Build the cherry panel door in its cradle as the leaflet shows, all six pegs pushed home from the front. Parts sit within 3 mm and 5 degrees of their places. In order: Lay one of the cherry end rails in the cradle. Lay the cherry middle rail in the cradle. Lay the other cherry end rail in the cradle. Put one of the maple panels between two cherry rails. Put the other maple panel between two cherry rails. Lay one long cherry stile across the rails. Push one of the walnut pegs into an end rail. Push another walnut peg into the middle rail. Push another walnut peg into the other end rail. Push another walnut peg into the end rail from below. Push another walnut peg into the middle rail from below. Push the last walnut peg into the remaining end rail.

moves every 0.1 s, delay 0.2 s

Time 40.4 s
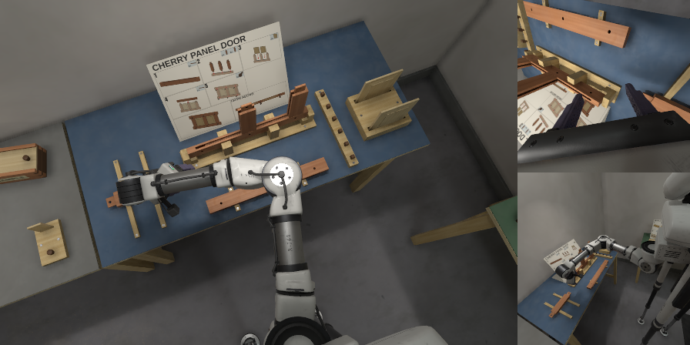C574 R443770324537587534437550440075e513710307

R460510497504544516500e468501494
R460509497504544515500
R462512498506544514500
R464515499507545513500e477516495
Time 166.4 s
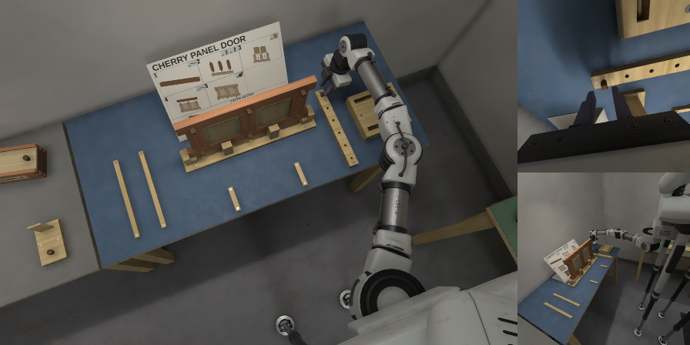C574 R557791409481598493535500406030e588722326

R501515500
R500510499
R500504499501500499500
hold
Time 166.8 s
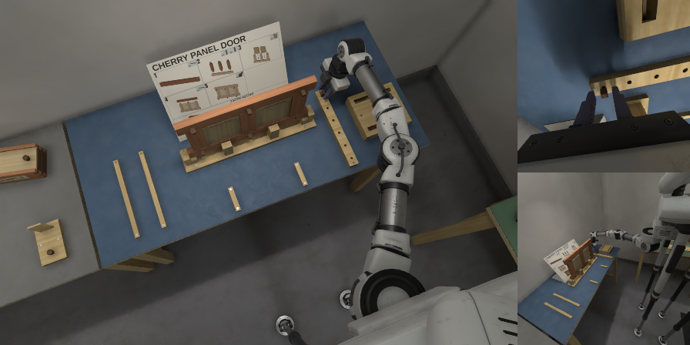C574 R558797409481598493534500406030e586725326

R500499500500500500470
hold
hold
hold
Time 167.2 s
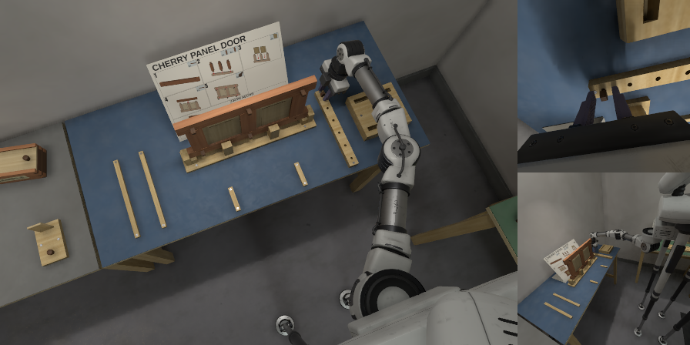C574 R558798409482598493535500406029e587725326

hold
hold
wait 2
R500491500
R501480499501500500500
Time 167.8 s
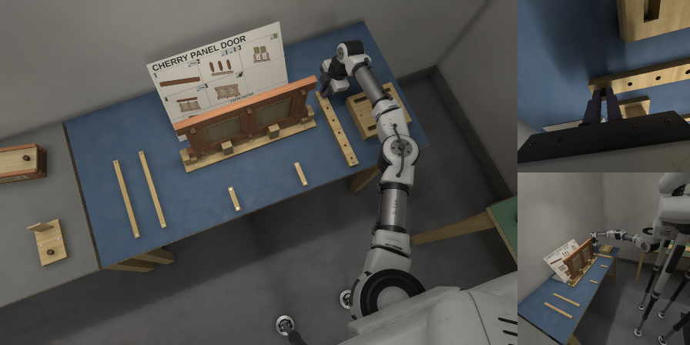C574 R557798409482598493535500406011e587725326

R504470491504497498500
R507468481507494497500e547473485
R510477471511491495500e558471475
R513489464513490494500e557475470
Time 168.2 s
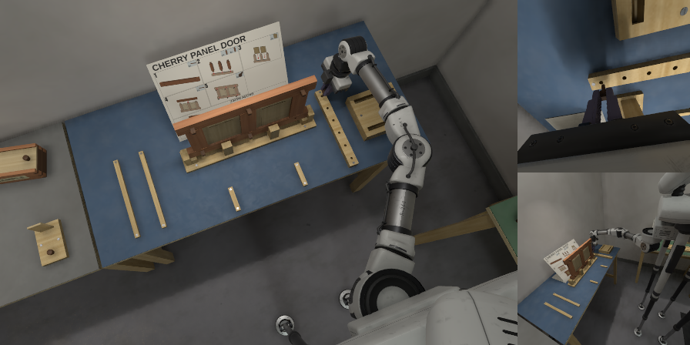C574 R558790406484599496537503407011e593721324

R514497458515488493500e555476464
R515498453517486492500
R513498451520483491500
R507497453523481489500
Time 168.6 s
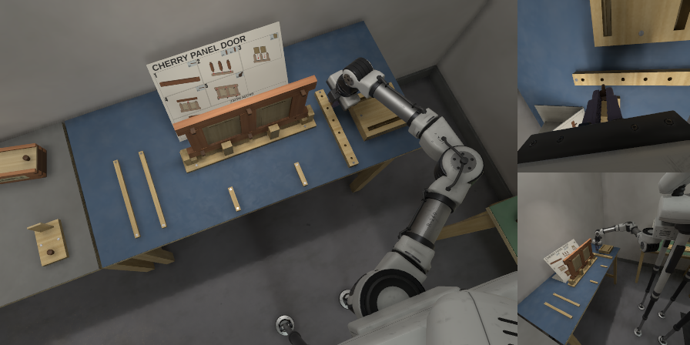C574 R565785389494598518554518418011e621707309

R499500461525480488500
R489501473525479488500
R482502484525479489500
R477502491526480489500
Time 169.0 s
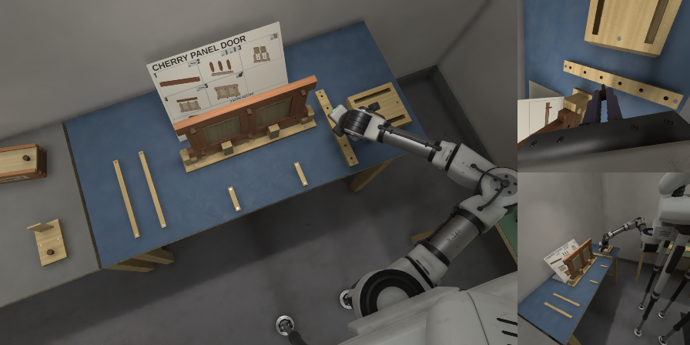C574 R566785374499589545575530441011e632701297

R475502493526480489500
R473501494527479488500
R473500494527479488500
R473500493527480488500
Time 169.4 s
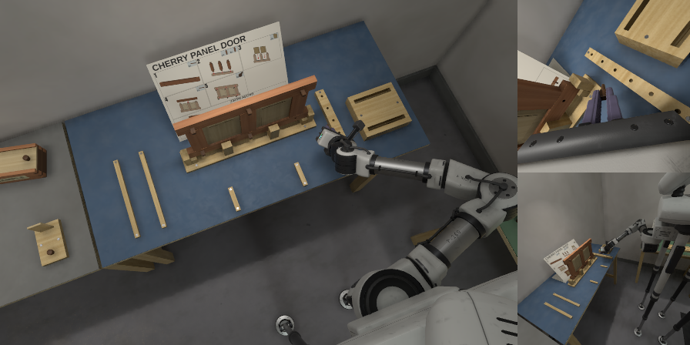C574 R555786369494565575594530482011e634708295

R473499492527480489500
R472499491527480489500
R473501496524481489500
R474503507519485491500
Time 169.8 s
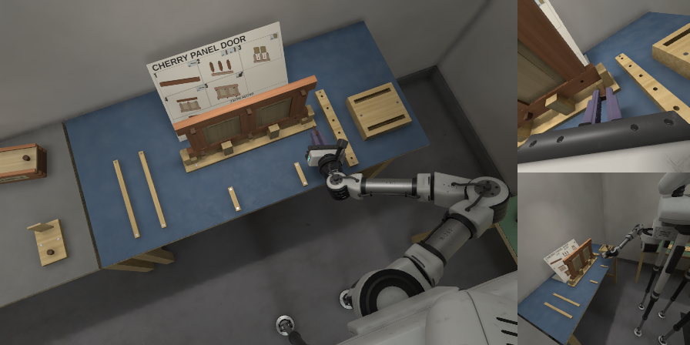C574 R545786366480540589598517514011e634718296

R479505515513490494500
R485505518
R492503515
R497501508
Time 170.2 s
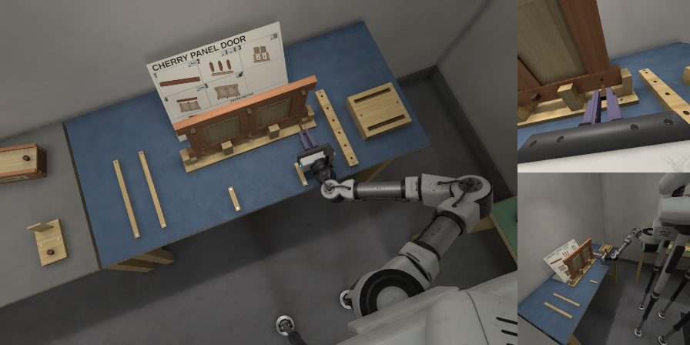C574 R536787369466521592594500534011e630726299

hold
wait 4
R500500501
R499500502
R499500503
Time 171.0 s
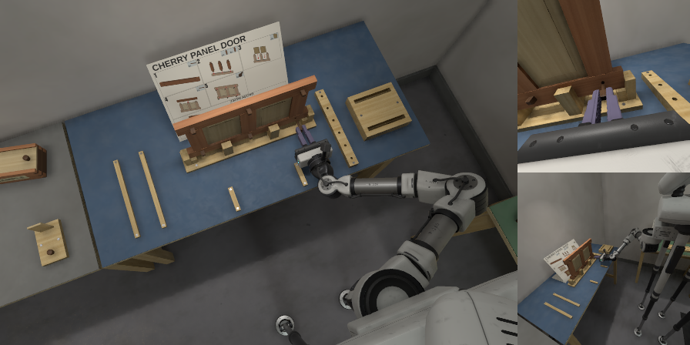C574 R534788372466521592594500535011e628728301

R499500503
R499500504
R498500505
R497500505
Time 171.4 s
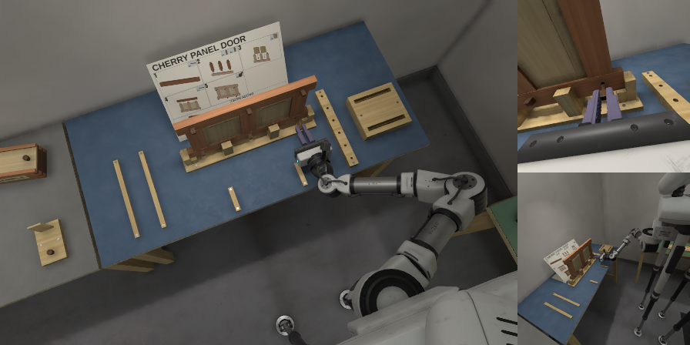C574 R534788373466521592594500535011e628728302

R497500505
R498500506
R498500506
R498500506500499500500
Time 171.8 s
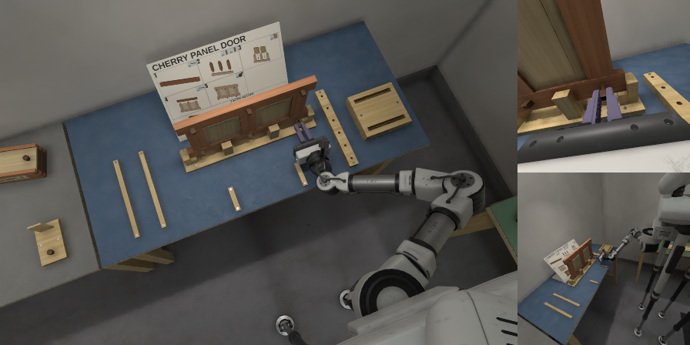C574 R533788376466521592594500534011e626728303

R498500506
R498500506
R498500505
R498500505
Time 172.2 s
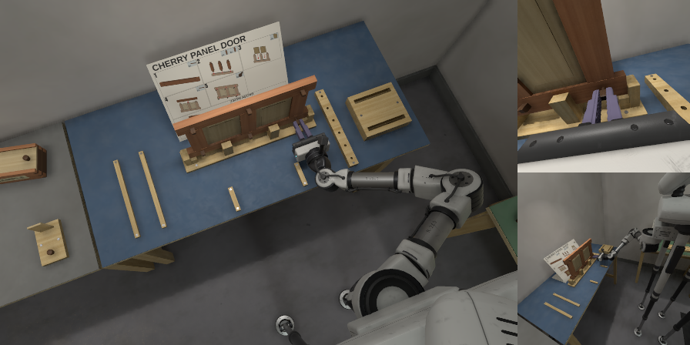C574 R532788378465521591594500535011e625728304

R498500506
hold
R500500500
hold
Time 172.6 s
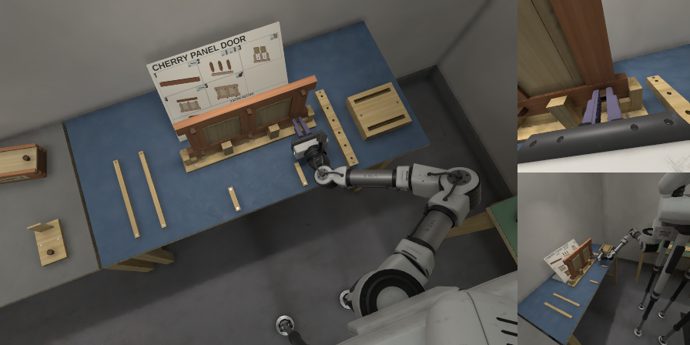C574 R531788380465521591594500535011e625728305

hold
hold
hold
hold
R500500500500500500515
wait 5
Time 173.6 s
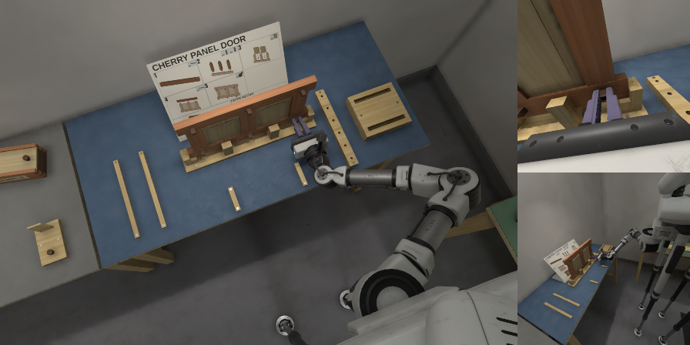C574 R531788380465521591594500535016e625728305

hold
R502500494
R505499486501500500540
R505494475500500499540
R501487466499500499540
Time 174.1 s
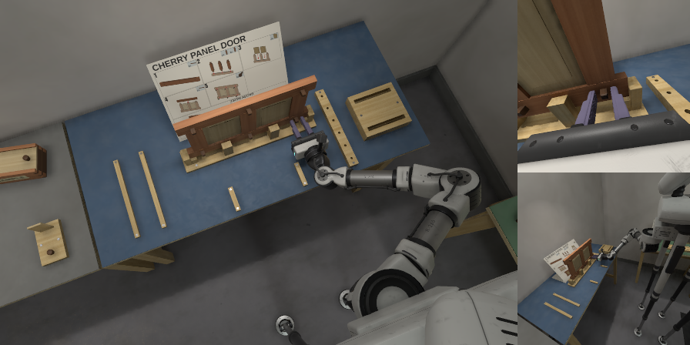C574 R532788378466521592594500535026e626728304

R490476467497500499540
R477467474497500499540
R469460480496500498540
R467459482496500498531
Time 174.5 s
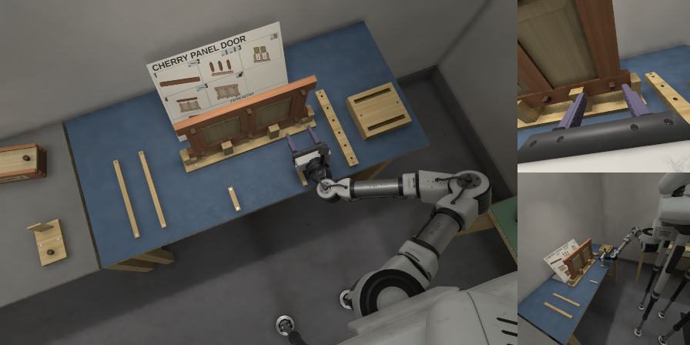C574 R530781366466523591594500535071e628724302

R467459483496500499500
R467459484496500499500
R467459484496500498500
R467459484496500498500
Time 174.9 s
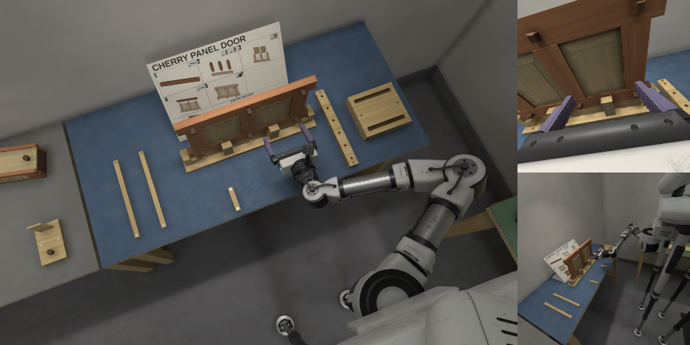C574 R517764359467529590594500535109e621715309

R469461484496500499500
R472465486497500499500
R478473489498500499500e478481510
R485481493498500499500
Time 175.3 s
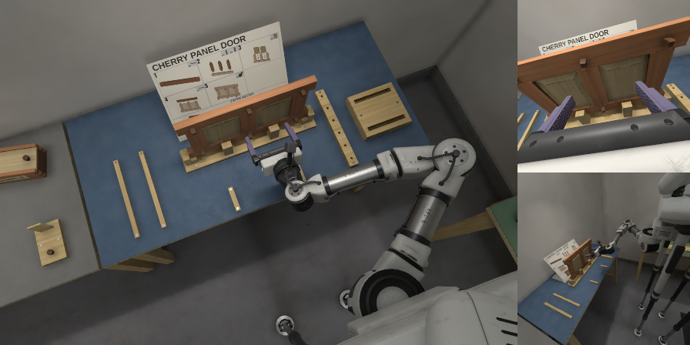C574 R504748353467535588594500535109e610705316

R492489496
hold
R499499500
hold
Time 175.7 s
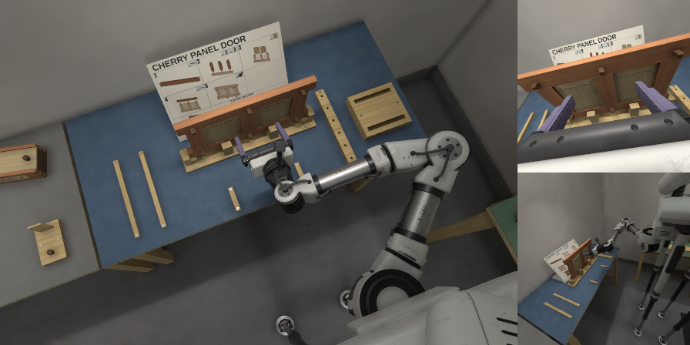C574 R498741350468537587594499535109e603699319

hold
hold
hold
hold
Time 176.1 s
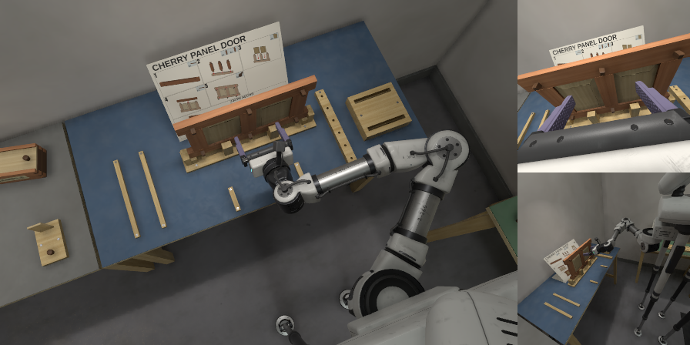C574 R498741350468537587594499535109e603699319

hold
hold
hold
hold
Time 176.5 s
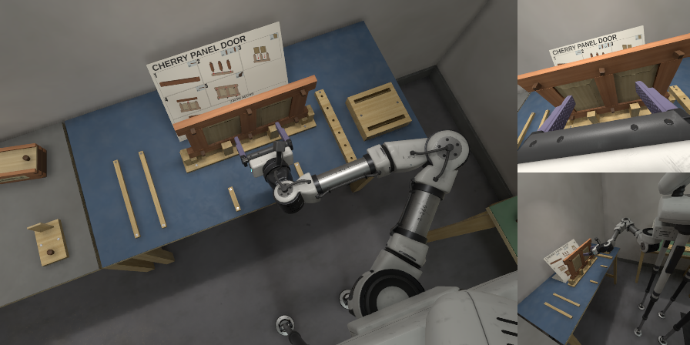C574 R498741350468537587594499535109e603699319

done
